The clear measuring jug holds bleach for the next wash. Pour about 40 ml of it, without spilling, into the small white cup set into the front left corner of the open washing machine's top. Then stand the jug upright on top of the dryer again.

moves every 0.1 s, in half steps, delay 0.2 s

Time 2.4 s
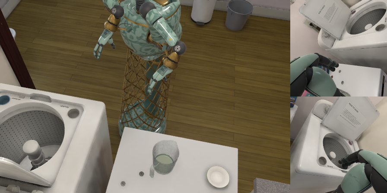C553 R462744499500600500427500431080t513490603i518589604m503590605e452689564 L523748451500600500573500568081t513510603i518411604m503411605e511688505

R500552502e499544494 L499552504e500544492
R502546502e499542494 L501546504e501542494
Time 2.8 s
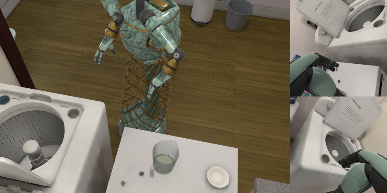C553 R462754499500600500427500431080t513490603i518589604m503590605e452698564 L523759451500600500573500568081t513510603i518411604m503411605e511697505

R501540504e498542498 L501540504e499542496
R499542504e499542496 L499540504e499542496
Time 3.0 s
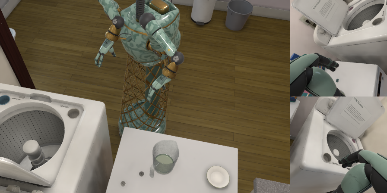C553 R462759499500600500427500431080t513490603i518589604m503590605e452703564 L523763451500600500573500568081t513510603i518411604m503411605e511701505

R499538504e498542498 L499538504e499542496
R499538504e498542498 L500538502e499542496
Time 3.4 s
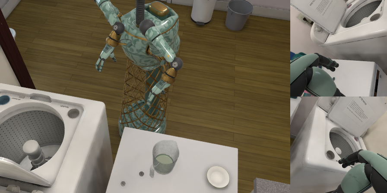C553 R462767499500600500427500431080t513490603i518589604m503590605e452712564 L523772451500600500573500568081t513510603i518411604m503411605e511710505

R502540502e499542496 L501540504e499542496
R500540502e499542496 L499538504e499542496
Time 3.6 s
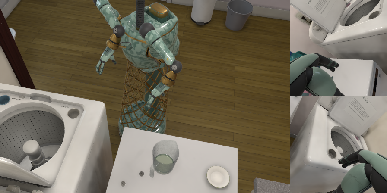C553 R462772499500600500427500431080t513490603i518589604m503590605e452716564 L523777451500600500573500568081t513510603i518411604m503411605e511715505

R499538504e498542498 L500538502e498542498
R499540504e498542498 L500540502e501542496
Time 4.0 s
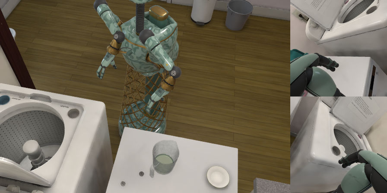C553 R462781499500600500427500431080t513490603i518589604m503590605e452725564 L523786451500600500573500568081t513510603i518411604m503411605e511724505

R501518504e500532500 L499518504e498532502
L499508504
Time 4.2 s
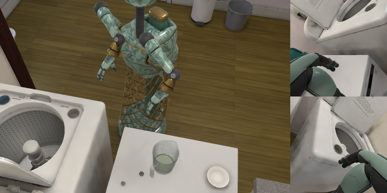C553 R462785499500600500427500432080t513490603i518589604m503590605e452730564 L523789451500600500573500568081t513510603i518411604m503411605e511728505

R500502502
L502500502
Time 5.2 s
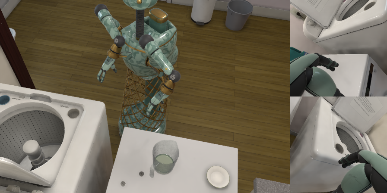C553 R462786499500600500427500431080t513490603i518589604m503590605e452731564 L523790451500600500573500568081t513516601i518407603m503407603e511730505

Lt500507493i500491491m500490492
Li500494494
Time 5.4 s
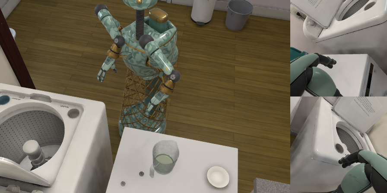C553 R462786499500600500427500431080t513490603i518589604m503590605e452731564 L523790451500600500573500568081t512526594i518397597m503397597e511730505

Lt501501499i500495495
Lt501501499i500499497
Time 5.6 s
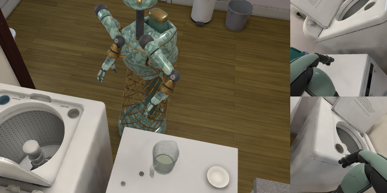C553 R462786499500600500427500431080t513490603i518589604m503590605e452731564 L523790451500600500573500568081t512530590i518392593m503391592e511730505

R496496509 L500500500500498502500i500500499
R490488518 L501500496497496503500e496506489
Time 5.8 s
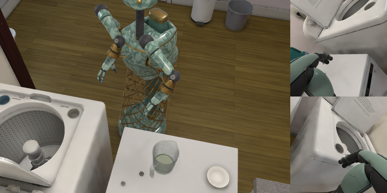C553 R462786499500600500427500431080t513490603i518589604m503590605e452731564 L523790451500600500573500568081t512531589i518389590m503390591e511730505

R484480525 L502502490494492507500e494508482
R480474533e470502522 L502502482491486512500e499506479
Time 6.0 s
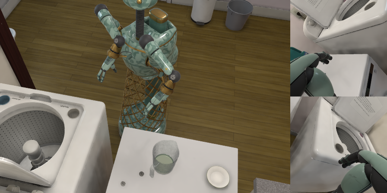C553 R461785500500600500427500431080t513490603i518589604m503590605e451731566 L523790451499600500572500569081t513531589i518390590m503389591e510730504

R475466539e462504531 L502502474488482518500
R467458548e462504541 L502504466485476523500
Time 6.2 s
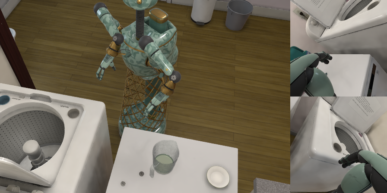C553 R460782502500600500427500431080t513490603i518589604m503590605e448731569 L523790449496600498570505572081t513531589i518390589m503389591e510731503

R461450555e457508546 L501504457482470527500e512504476
R458446560e460510550 L500502453479466528500e499512469
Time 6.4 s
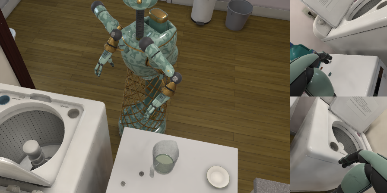C553 R456778507500600500427500431080t513490603i518589604m503590605e444731574 L523791445488599492563513576081t513531589i518390589m503389591e512731501

R455444564e462514549 L499502451477464530500e498512473
R455442564e465518546 L499502451477462530500e501510478
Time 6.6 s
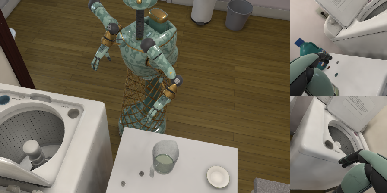C553 R452772513500600500427500431080t513490603i518589604m503590605e439732580 L523791439479596484551525582081t513531589i518390589m503389591e512732498

R457444562 L501502451479460530500e497512479
R460448559 L500500453479460528500
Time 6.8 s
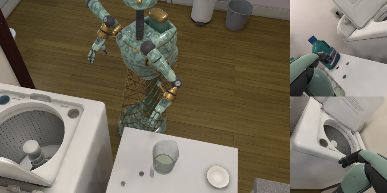C553 R447766520500600499427500431080t513490603i518589604m503590605e436734586 L522791433471592472536537586081t513531589i518390590m503389591e513733495

R466454552 L499500457479460528500
R472464543 L497498460479460530500
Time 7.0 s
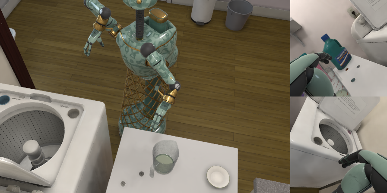C553 R442760526501600499427500431080t513490603i518589604m503590605e434736591 L522791427466586461518546587081t513531589i518390590m503389591e512734493

R479474530 L497498467479460530500
R487484520 L498498473477460530500e475522484
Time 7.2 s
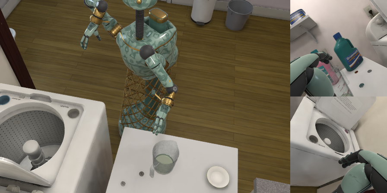C553 R439755532500600500427500431080t513490603i518589604m503590605e434736594 L521791422464579450499554584081t513531589i518390590m503389591e510736491

R493492511 L500500480477462530500
R499496506 L503500486477462530500
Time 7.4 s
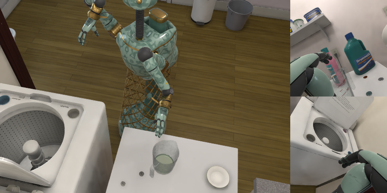C553 R437753534500600500427500431080t513490603i518589604m503590605e434737595 L521791418464570438480559578081t513531589i518390590m503389591e507738490

L503502497475462531500
L505504505475462531500
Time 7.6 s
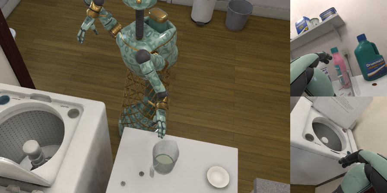C553 R436752535500600500427500431080t513490603i518589604m503590605e434736595 L521791415466560428462562569081t513531589i518390590m503389591e504741488

L508506510475462529500
L507510514477462530500
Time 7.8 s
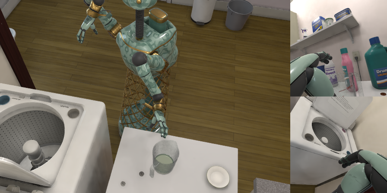C553 R436752535500600500427500431080t513490603i518589604m503590605e434736595 L521791414470549418446562557081t513531589i518390590m503389591e500744488

L506516518477462530500
L508522518477462532500
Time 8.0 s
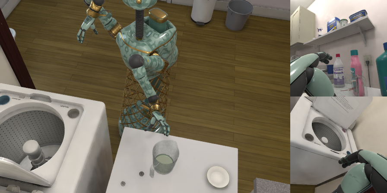C553 R436752535500600500427500431080t513490603i518589604m503590605e434736595 L522791415478539411432559543081t513531589i518390590m503389591e497748488

L507528514478462532500
L506534510482462535500
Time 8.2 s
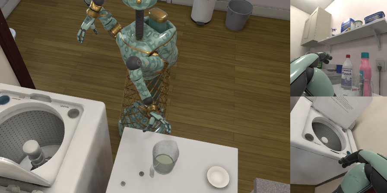C553 R436752535500600500427500431080t513490603i518589604m503590605e434736595 L523793417487529405420554527081t513531589i518390590m503389591e494751487

L505540503482464535500
L505546497482464535500
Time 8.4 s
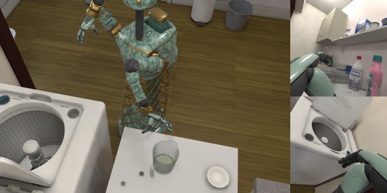C553 R436752535500600500427500431080t513490603i518589604m503590605e434736595 L523796418498520402411544511081t513531589i518390590m503389591e493754485

L506548493484466535500
L508546490487470532500
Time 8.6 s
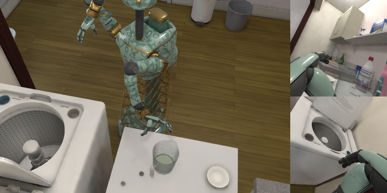C553 R436752535500600500427500431080t513490603i518589604m503590605e434736595 L524801418509514401405532496081t513531589i518390590m503389591e493759482

L508540490488474528500
L506532491489480522500
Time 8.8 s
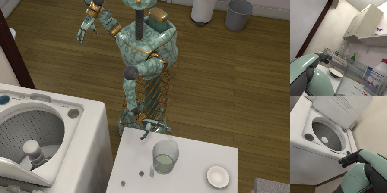C553 R436752535500600500427500431080t513490603i518589604m503590605e434736595 L525806416520510403403518482081t513531589i518390590m503389591e494763479

L503524495492486517500
L502514498495492511500
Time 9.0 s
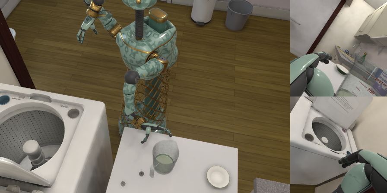C553 R436752535500600500427500431080t513490603i518589604m503590605e434736595 L526811415528508404404508472081t513531589i518390590m503389591e495766476

L502506500497496505500
hold
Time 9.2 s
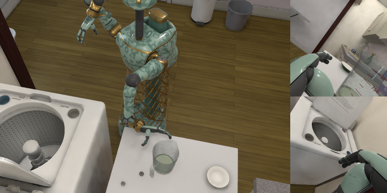C553 R436752535500600500427500431080t513490603i518589604m503590605e434736595 L526813414533508406405502467081t513531589i518390590m503389591e496767475

L502500502
hold
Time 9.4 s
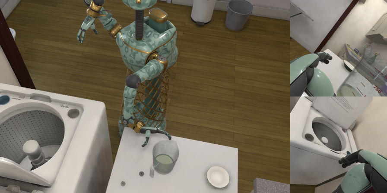C553 R436752535500600500427500431080t513490603i518589604m503590605e434736595 L526814414534507406406500466081t513531589i518390590m503389591e496768475

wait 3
R501500504 L501498504
hold
hold
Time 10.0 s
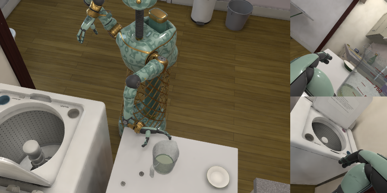C553 R436752535500600500427500431080t513490603i518589604m503590605e434736596 L526814414533507406406500467081t513531589i518390590m503389591e496768475

hold
L503500497
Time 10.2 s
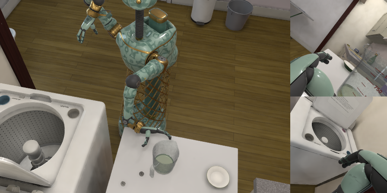C553 R436752535500600500427500431080t513490603i518589604m503590605e434736596 L526814414533507406406500467081t513531589i518390590m503389591e496768475

L507500487500502500500
L512502472
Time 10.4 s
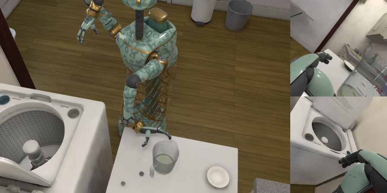C553 R436752535500600500427500431080t513490603i518589604m503590605e434736596 L526814414533507406406500467081t513531589i518390590m503389591e496768475

L517504459500502500500
L520506449500504500500
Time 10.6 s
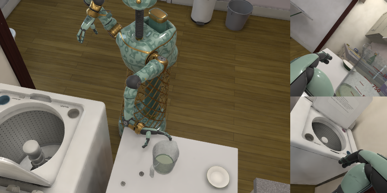C553 R436752535500600500427500431080t513490603i518589604m503590605e434736596 L528814411533507406406500467081t513531589i518390590m503389591e497769474

L520508447
L518506455
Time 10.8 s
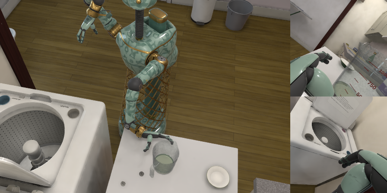C553 R436752535500600500427500431080t513490603i518589604m503590605e434736596 L529815405532507405405500468081t513531589i518390590m503389591e500772471

L514504464
L510502476
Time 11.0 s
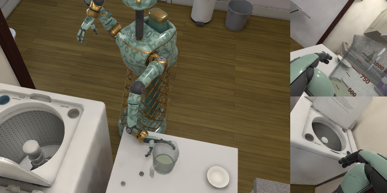C553 R436752535500600500427500431080t513490603i518589604m503590605e434736596 L531816399531507405405500469081t513531589i518390590m503389591e502776469

L507500487
L503500497
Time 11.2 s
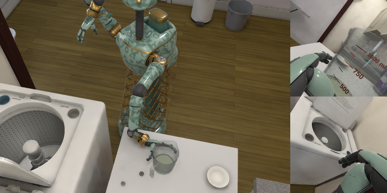C553 R436752535500600500427500431080t513490603i518589604m503590605e434736596 L533816395531507405405500469081t513531589i518390590m503389591e504778468

hold
L501498504
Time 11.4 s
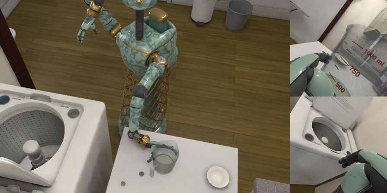C553 R436752535500600500427500431080t513490603i518589604m503590605e434736596 L533816395531507405405500469081t513531589i518390590m503389591e504779467

hold
Lt500497504i500505504m500504504
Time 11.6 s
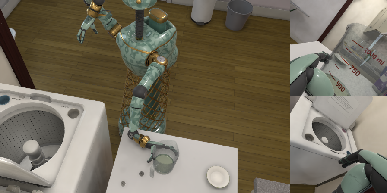C553 R436752535500600500427500431080t513490603i518589604m503590605e434736596 L533816395531507405405500469081t513531589i518390590m503389591e504779467

R501502504 Lt500495505m500505505
Lt500496504i500505504m500505504
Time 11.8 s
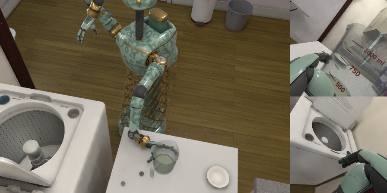C553 R436752535500600500427500431080t513490603i518589604m503590605e434736596 L533816395531507405405500469081t513531589i518390590m503390591e504779467

Lt500501498i500505504m500506504
Li500505504m500506504
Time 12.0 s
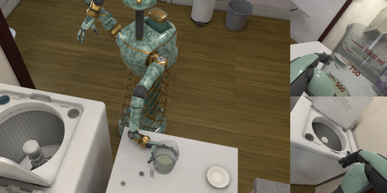C553 R436752535500600500427500431080t513490603i518589604m503590605e434736596 L533816395531507405405500469081t513528592i518394593m503394595e504779467

Li501500500
Li500499499m500505504
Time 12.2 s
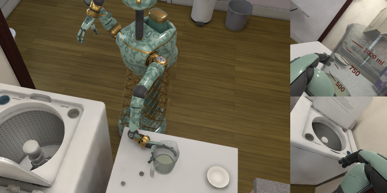C553 R437752535500600500427500431080t513490603i518589604m503590605e434736596 L533816395531507405405500469081t513529590i518396595m503397597e504779467

Lm500505503
Lm500505503
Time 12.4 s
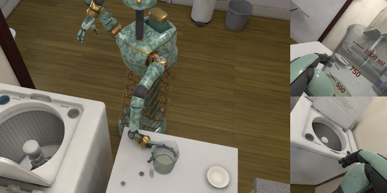C553 R437752535500600500427500431080t513490603i518589604m503590605e434736596 L533816395531507405405500469081t513530589i518396595m503400599e504779467

Lm500501500
Lt500493505i500506503m500503500
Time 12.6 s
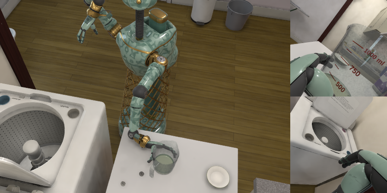C553 R436752535500600500427500431080t513490603i518589604m503590605e434737596 L533816395531507405405500469081t513530589i518395594m503402601e504779467

Lt500486510i500512506m500507501
Lt500480512i500516507m500510502
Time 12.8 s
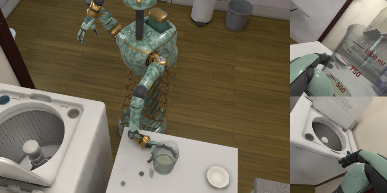C553 R437752535500600500427500431080t513490603i518589604m503590605e434737596 L533816395531507405405500469081t513530590i518396595m503402600e504779467

Lm500511502
Lt500483508i500514505m500513503
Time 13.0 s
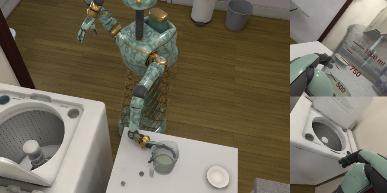C553 R436752535500600500427500431080t513490603i518589604m503590605e434737596 L533816395531507405405500469081t513524595i518401597m503403601e504779467

Lt500484506i500515505m500515503
Lt500484506i500515506m500515504
